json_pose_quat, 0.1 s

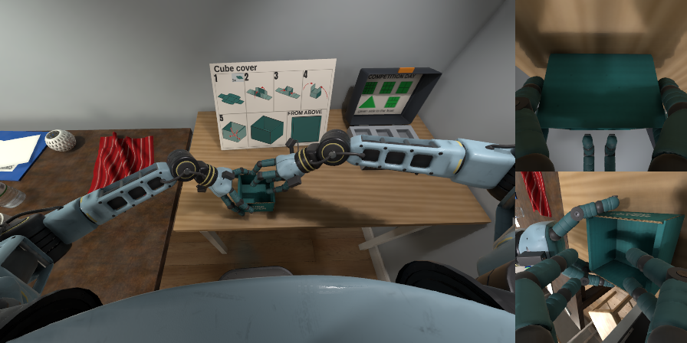R 386 -37 114, 4 71 -70, -4 -70 -71, 48, tips 19 -31 131, 19 34 131, -19 33 131, -19 -31 131. L 389 15 46, -2 -66 -75, 100 -4 1, 112, tips 18 66 131, 19 -66 131, -19 -66 131, -19 66 131. Base. Head -4 58. Camera 122 -5 597, 53 -4 -85, -7 -100 0
{"right": {"position": [0.386, -0.037, 0.114], "rotation": [0.386, -0.922, 0.023, -0.010], "gripper": 0.048, "thumb": [0.019, -0.031, 0.131], "index": [0.019, 0.034, 0.131], "middle": [-0.019, 0.033, 0.131], "ring": [-0.019, -0.031, 0.131]}, "left": {"position": [0.389, 0.015, 0.046], "rotation": [0.249, 0.674, 0.648, -0.253], "gripper": 0.112, "thumb": [0.018, 0.066, 0.131], "index": [0.019, -0.066, 0.131], "middle": [-0.019, -0.066, 0.131], "ring": [-0.019, 0.066, 0.131]}, "base": [0.000, 0.000, 0.000], "head": [-0.069, 1.012]}

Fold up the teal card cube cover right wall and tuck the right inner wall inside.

{"right": {"position": [0.386, -0.037, 0.115], "gripper": 0.046, "thumb": [0.019, -0.032, 0.131], "index": [0.019, 0.032, 0.130], "middle": [-0.019, 0.032, 0.131], "ring": [-0.019, -0.032, 0.131]}, "left": {"position": [0.390, 0.015, 0.046], "index": [0.019, -0.067, 0.131], "middle": [-0.019, -0.067, 0.131]}, "head": [-0.069, 1.011]}
